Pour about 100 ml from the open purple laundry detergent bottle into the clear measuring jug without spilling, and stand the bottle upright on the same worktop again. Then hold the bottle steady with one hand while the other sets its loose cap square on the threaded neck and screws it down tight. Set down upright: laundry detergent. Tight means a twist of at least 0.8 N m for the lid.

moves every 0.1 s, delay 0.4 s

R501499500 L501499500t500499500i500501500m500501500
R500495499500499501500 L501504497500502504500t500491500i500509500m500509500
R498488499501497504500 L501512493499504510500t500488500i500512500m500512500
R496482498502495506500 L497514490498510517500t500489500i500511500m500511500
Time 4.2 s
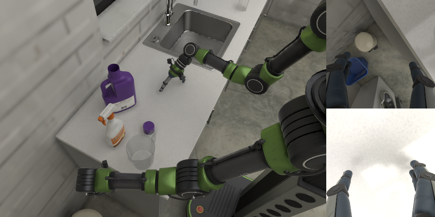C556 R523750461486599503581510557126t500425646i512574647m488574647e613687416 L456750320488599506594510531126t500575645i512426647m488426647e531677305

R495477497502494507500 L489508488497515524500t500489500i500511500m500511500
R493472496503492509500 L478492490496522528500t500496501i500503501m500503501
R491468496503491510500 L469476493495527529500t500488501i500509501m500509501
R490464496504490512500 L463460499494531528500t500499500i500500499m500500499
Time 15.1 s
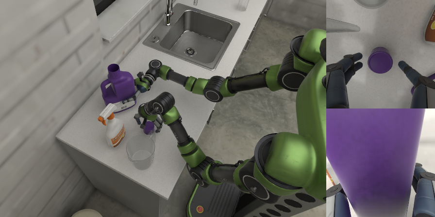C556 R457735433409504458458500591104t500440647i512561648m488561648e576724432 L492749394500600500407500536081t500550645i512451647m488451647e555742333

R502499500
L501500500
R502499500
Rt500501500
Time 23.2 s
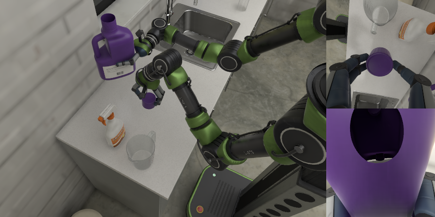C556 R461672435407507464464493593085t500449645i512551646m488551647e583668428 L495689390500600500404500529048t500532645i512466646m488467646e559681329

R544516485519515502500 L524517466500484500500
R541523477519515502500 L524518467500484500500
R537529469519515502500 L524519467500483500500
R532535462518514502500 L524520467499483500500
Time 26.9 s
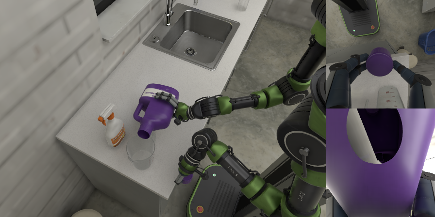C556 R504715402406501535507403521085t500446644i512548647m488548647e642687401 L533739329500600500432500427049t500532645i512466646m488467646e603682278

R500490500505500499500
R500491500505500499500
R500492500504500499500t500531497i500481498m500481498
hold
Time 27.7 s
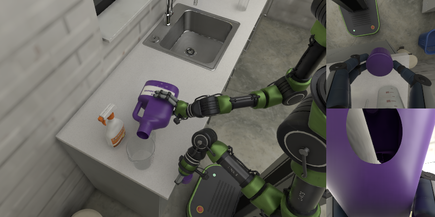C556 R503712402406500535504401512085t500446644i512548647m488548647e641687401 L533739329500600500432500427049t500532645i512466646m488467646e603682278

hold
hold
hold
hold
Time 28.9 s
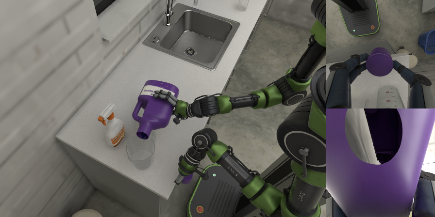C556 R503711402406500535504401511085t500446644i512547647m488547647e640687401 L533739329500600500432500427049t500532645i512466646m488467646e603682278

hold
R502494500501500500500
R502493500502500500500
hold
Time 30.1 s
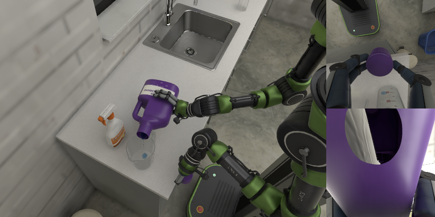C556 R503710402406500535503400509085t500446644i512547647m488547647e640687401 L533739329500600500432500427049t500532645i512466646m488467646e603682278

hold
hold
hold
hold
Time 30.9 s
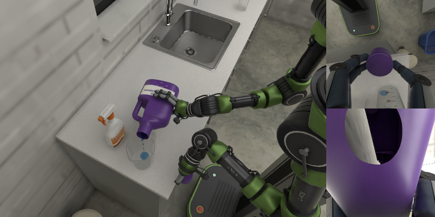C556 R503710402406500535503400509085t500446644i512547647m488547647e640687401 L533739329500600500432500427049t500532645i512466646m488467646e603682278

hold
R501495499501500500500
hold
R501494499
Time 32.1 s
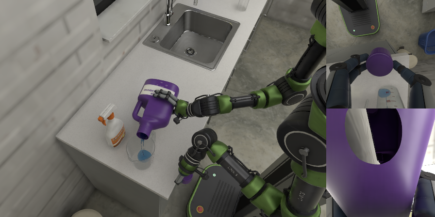C556 R503710402406500535503400507085t500446644i512547647m488547647e640687401 L533739329500600500432500427049t500532645i512466646m488467646e603682278

hold
hold
hold
hold
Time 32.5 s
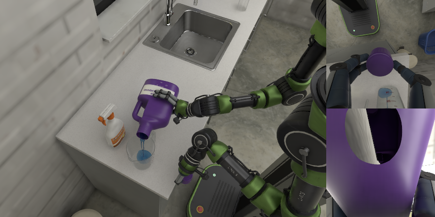C556 R503710402406500535503400507085t500446644i512547647m488547647e640687401 L533739329500600500432500427049t500533645i512467646m488467646e603682278

hold
hold
hold
hold
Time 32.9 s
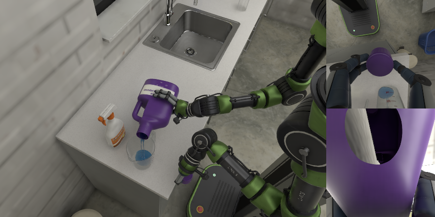C556 R503710402406500535503400507085t500446644i512547647m488547647e640687401 L533739329500600500432500427049t500533645i512467646m488467646e603682278

hold
hold
hold
hold
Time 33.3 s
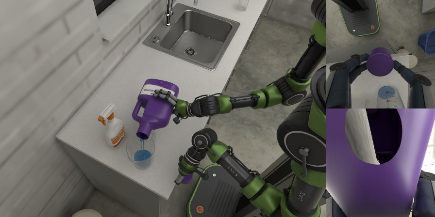C556 R503710402406500535503400507085t500446644i512547647m488547647e640687401 L533739329500600500432500427049t500533645i512467646m488467646e603682278

hold
hold
hold
hold
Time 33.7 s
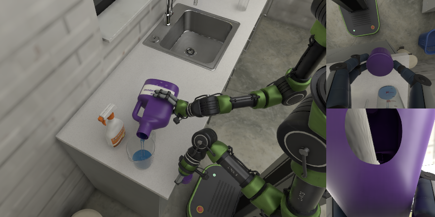C556 R503710402406500535503400507085t500446644i512547647m488547647e640687401 L533739329500600500432500427049t500533645i512467646m488467646e603682278

hold
hold
hold
hold
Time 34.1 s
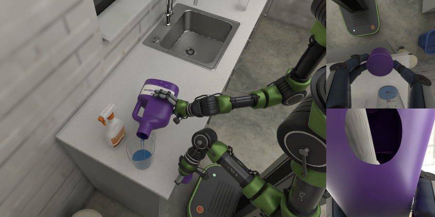C556 R503710402406500535503400507085t500446644i512547647m488547647e640687401 L533739329500600500432500427049t500533645i512467646m488467646e603682278

hold
hold
hold
hold
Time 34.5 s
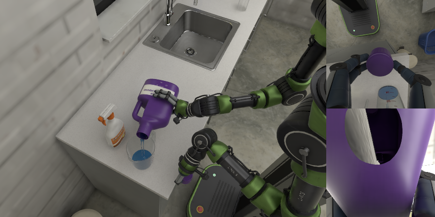C556 R503710402406500535503400507085t500446644i512547647m488547647e640687401 L533739329500600500432500427049t500533645i512467646m488467646e603682278

hold
hold
hold
hold
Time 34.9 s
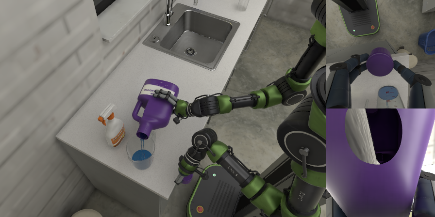C556 R503710402406500535503400507085t500446644i512547647m488547647e640687401 L533739329500600500432500427049t500533645i512467646m488467646e603682278

hold
hold
hold
hold
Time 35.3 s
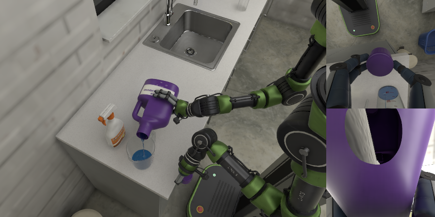C556 R503710402406500535503400507085t500446644i512547647m488547647e640687401 L533739329500600500432500427049t500533645i512467646m488467646e603682278

hold
R502495499
R502495499500500500500
hold
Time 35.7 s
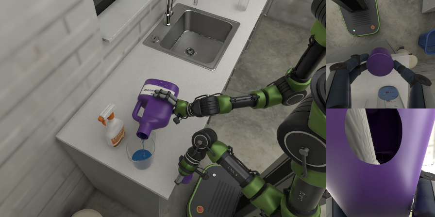C556 R503710402406500535503400507085t500446644i512547647m488547647e640687401 L533739329500600500432500427049t500533645i512467646m488467646e603682278

hold
hold
hold
hold
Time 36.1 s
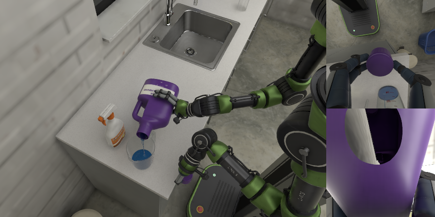C556 R503710402406500535502400507085t500446644i512547647m488547647e640687401 L533739329500600500432500427049t500533645i512467646m488467646e603682278

hold
hold
hold
hold
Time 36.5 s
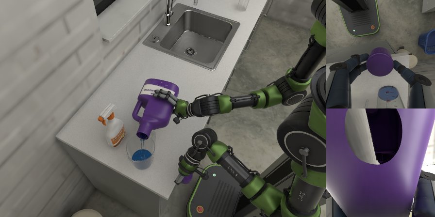C556 R503710402406500535502400507085t500446644i512547647m488547647e640687401 L533739329500600500432500427049t500533645i512467646m488467646e603682278

hold
hold
hold
hold
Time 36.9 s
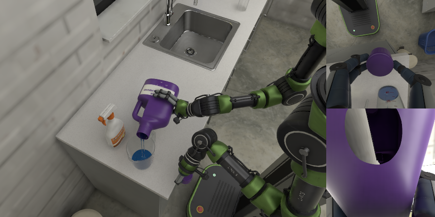C556 R503710402406500535502400507085t500446644i512547647m488547647e640687401 L533739329500600500432500427049t500533645i512467646m488467646e603682278

hold
hold
hold
hold
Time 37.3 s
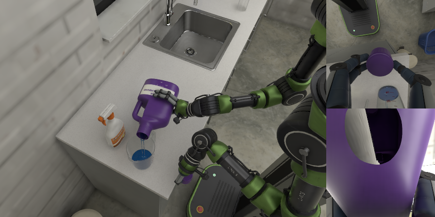C556 R503710402406500535502400507085t500446644i512547647m488547647e640687401 L533739329500600500432500427049t500533645i512467646m488467646e603682278

hold
hold
hold
hold
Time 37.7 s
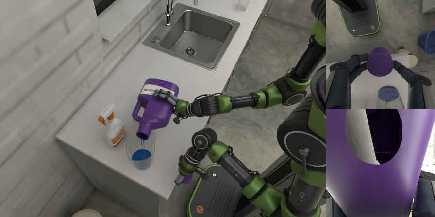C556 R503710402406500535502400507085t500446644i512547647m488547647e640687401 L533739329500600500432500427049t500533645i512467646m488467646e603682278

hold
hold
hold
hold
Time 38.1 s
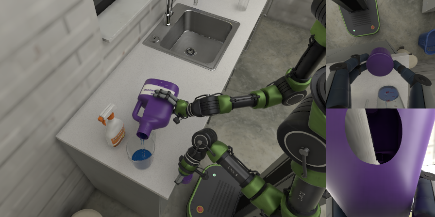C556 R503710402406500535502400507085t500446644i512547647m488547647e640687401 L533739329500600500432500427049t500533645i512467646m488467646e603682278

hold
hold
hold
hold
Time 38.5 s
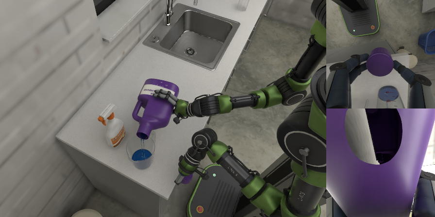C556 R503710402406500535502400507085t500446644i512547647m488547647e640687401 L533739329500600500432500427049t500533645i512467646m488467646e603682278

R501497500
R502504500494500502500
R502510500488500504500
R502515499485500505500
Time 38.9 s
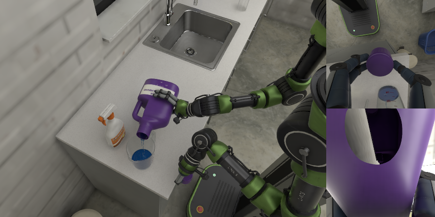C556 R503710402406500535502400507085t500446644i512547647m488547647e640687401 L533739329500600500432500427049t500533645i512467646m488467646e603682278

R501514498486500505500
R501509498490500504500
hold
hold
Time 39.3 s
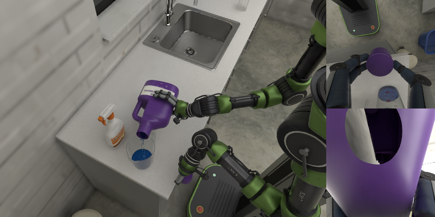C556 R503713402406501535505401516085t500446644i512547647m488547647e641687401 L533739329500600500432500427049t500533645i512467646m488467646e603682278

hold
hold
hold
hold
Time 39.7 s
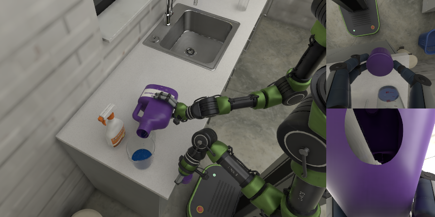C556 R503716402406501535508403525085t500446644i512547646m488547647e641687401 L533739329500600500432500427049t500533645i512467646m488467646e603682278

hold
hold
hold
hold
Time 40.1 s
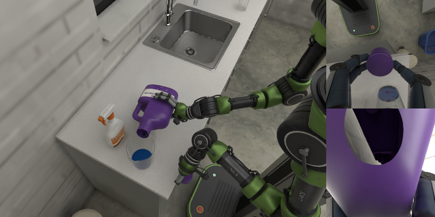C556 R503716402406501535509404525085t500446644i512547646m488547647e641687401 L533739329500600500432500427049t500533645i512467646m488467646e603682278

hold
hold
hold
hold
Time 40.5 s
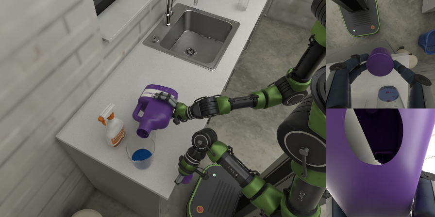C556 R503716402406501535508404525085t500446644i512547646m488547647e641687401 L533739329500600500432500427049t500533645i512467646m488467646e603682278

hold
hold
hold
hold
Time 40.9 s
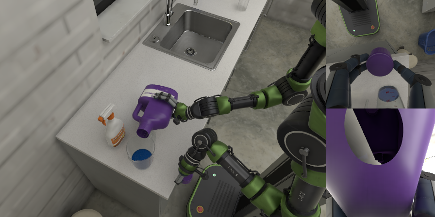C556 R503716402406501535509404525085t500446644i512547646m488547647e641687401 L533739329500600500432500427049t500533645i512467646m488467646e603682278

R502496500501500500500
R502492500505500499500
R502487501509500497500
R502483501512500496500
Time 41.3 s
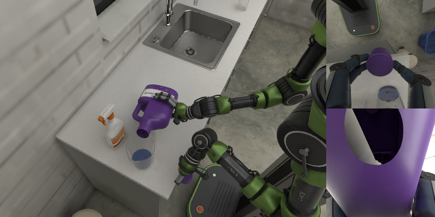C556 R503716402406501535509404525085t500446644i512547646m488547647e641687401 L533739329500600500432500427049t500533645i512467646m488467646e603682278

R502482501513500496500
R502483500511500497500
R501486499509500498500
R501489499
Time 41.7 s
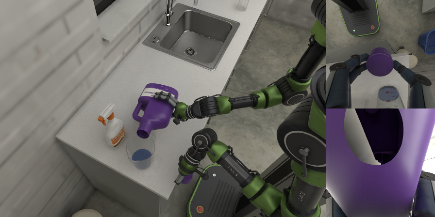C556 R503714402406501535506402518085t500446644i512547646m488547647e641687401 L533739329500600500432500427049t500533645i512467646m488467646e603682278

R501492499503500500500
hold
hold
R502497499500500500500
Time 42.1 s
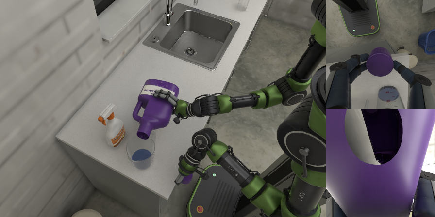C556 R503710402406501535502400508085t500446644i512547646m488547647e640687401 L533739329500600500432500427049t500533645i512467646m488467646e603682278

hold
hold
hold
R501496500
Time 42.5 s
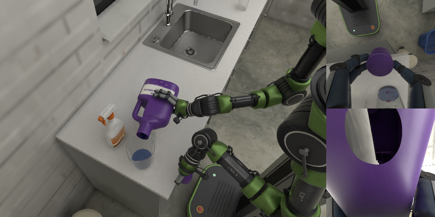C556 R503709402406500535502400506085t500446644i512547647m488547647e640687401 L533739329500600500432500427049t500533645i512467646m488467646e603682278

R501497500499500501500
R501502500495500502500
R502509500490500504500
R502514499486500505500
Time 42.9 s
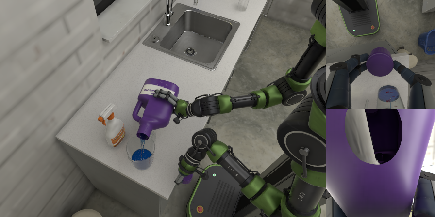C556 R503709402406500535502400506085t500446644i512547646m488547647e640687401 L533739329500600500432500427049t500533645i512467646m488467646e603682278

R502516499484500505500
R502511499488500504500
R502505499
hold
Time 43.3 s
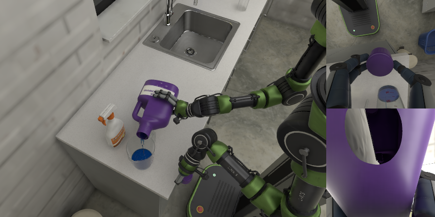C556 R503711402406500535504401512085t500446644i512547647m488547647e640687401 L533739329500600500432500427049t500533645i512467646m488467646e603682278

hold
hold
hold
hold
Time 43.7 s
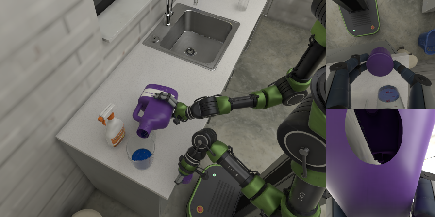C556 R503716402406501535508403524085t500446644i512547646m488547647e641687401 L533739329500600500432500427049t500533645i512467646m488467646e603682278

hold
hold
hold
hold
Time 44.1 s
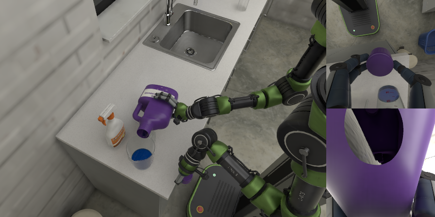C556 R503716402406501535508403525085t500446644i512547646m488547647e641687401 L533739329500600500432500427049t500533645i512467646m488467646e603682278

hold
hold
hold
hold
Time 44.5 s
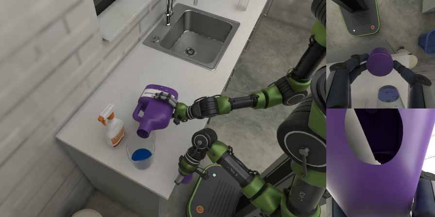C556 R503716402406501535508403525085t500446644i512547646m488547647e641687401 L533739329500600500432500427049t500533645i512467646m488467646e603682278

hold
hold
hold
hold
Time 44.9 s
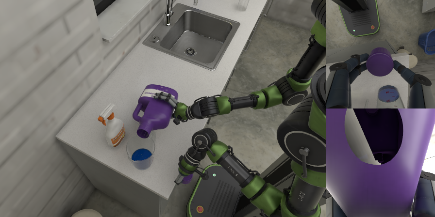C556 R503716402406501535508403525085t500446644i512547646m488547647e641687401 L533739329500600500432500427049t500533645i512467646m488467646e603682278

hold
hold
R501498498497500501500 L495491502499501501500
R500499497493500503500 L488482506498503503500
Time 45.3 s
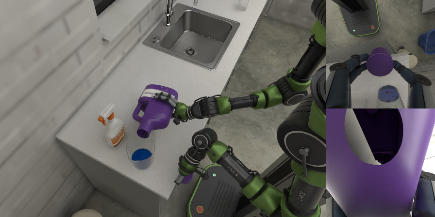C556 R503716402406501535508403525085t500446644i512547646m488547647e641687401 L533739329500600500432500427049t500533645i512467646m488467646e603682278

R498500497488500504500 L478470510496506505500
R497501499484500505500 L472462514495507506500
R497501503482500506500 L466454517494508506500
R497500508480500507500 L462450520493508506500
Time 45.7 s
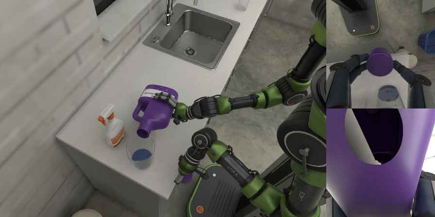C556 R503716402406501535509404526085t500446644i512547646m488547647e641687401 L532738330500600499432499427049t500533645i512467646m488467646e603682279

R496498516479500508500 L461448522493508506500
R495495524479500508500 L460448524493507506500
R494492535479501508500 L460450527494506506500
R494490544479501508500 L460451529495505505500
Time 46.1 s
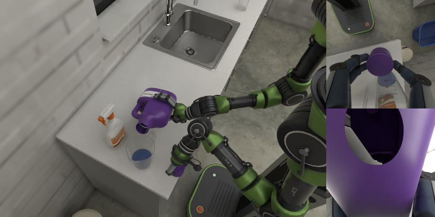C556 R501718402406502535515412546085t500446644i512547646m488547647e641687401 L520724335492600494426490434049t500533645i512467646m488467646e595685287

R492488550479501508500 L461453533496504504500
R490485552479501508500 L461455537496503503500
R487484548479502509500 L462458541497503502500
R484485541479502509500 L463460544
